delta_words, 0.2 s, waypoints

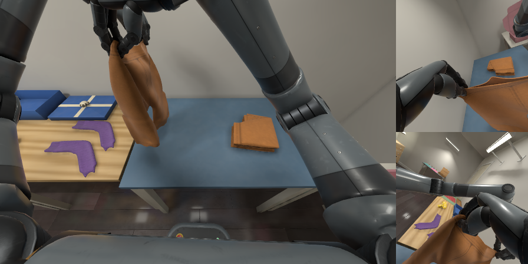R -169 104 312, -44 90 4, -89 -45 7, 0, tips 17 44 121, 24 56 125, 6 54 124, -13 49 121. L -183 139 510, 25 97 -1, -86 22 -47, 0, tips 15 -42 124, 24 -54 125, 6 -54 126, -13 -48 121. Base. Head 2 50. Camera 1301, 0 77 64, 100 0 0

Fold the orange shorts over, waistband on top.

R left 16 down 16 near 8 tipright 1t504524487i498482491m500490495r500500500 L left 10 up 6 away 4 tipaway 5 cw 5 tipleft 3t507461480i498523489m500514492r500500500 B500500500 E499500
